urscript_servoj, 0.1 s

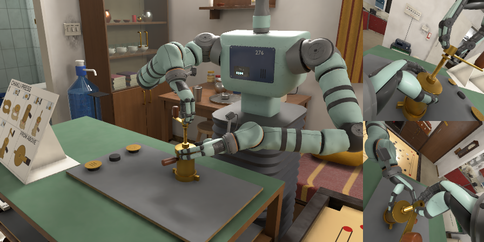R joints 66 32 -41 100 94 -95 35, 488 -1 206, 2 -3 -100, 48 88 -2, 14, tips 12 25 104, 20 51 105, 5 52 105. L joints 34 40 -52 109 4 -30 139, 488 5 108, 17 -94 -31, -98 -18 0, 60, tips 13 -3 105, 21 -76 105, 5 -76 105. Torso joints 285. Base. Camera 1153 536 494, -73 -61 -32, -64 77 -1
servoj([1.1559, 0.5593, -0.7143, 1.7527, 1.6396, -1.6668, 0.6088]) # right
rq_move(212) # right
set_thumb([0.012, 0.025, 0.104]) # right
set_index([0.020, 0.051, 0.105]) # right
set_middle([0.005, 0.052, 0.105]) # right
servoj([0.5916, 0.6967, -0.9134, 1.9031, 0.0700, -0.5181, 2.4249]) # left
rq_move(64) # left
set_thumb([0.013, -0.003, 0.105]) # left
set_index([0.021, -0.076, 0.105]) # left
set_middle([0.005, -0.076, 0.105]) # left
set_torso([0.285])
set_base([0.000, 0.000, 0.0000])

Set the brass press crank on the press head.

servoj([1.1593, 0.5646, -0.7276, 1.7699, 1.6059, -1.6700, 0.6869]) # right
rq_move(254) # right
set_thumb([0.016, 0.043, 0.098]) # right
set_index([0.019, 0.044, 0.103]) # right
set_middle([0.005, 0.043, 0.102]) # right
servoj([0.5913, 0.6961, -0.9134, 1.9034, 0.0704, -0.5198, 2.4253]) # left
rq_move(111) # left
set_thumb([0.014, -0.021, 0.104]) # left
set_index([0.019, -0.064, 0.105]) # left
set_middle([0.005, -0.069, 0.104]) # left
